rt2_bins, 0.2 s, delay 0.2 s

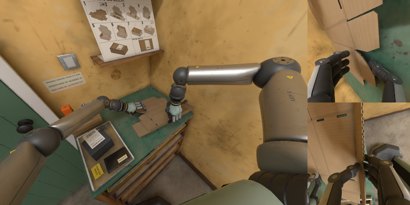R 516 -248 956, 6 1 -100, -96 -29 -6, 0, tips 0 -4 142, 23 12 146, 0 12 146, -23 11 146. L 709 -86 884, 23 -73 -65, -1 66 -75, 47, tips 0 33 145, 23 -31 147, 0 -31 146, -23 -31 147. Base. Head -16 41. Camera 137 -24 1467, 72 -21 -66, -28 -96 0

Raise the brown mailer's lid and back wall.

0 128 127 120 128 128 128 255 128 128 129 128 127 128 128 128 128 128 128 128 128 126 128 128 128 128 161 128 127 128 128 128 128 128 128 128 128 128 128 128 128 128 128 128
